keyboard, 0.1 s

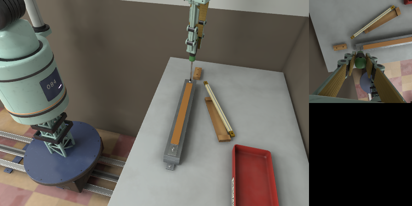R 145 380 724, 0 100 1, -55 0 -83, 32. Camera 600, 0 68 73, 100 1 0

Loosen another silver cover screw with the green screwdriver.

> d1 q5 x32
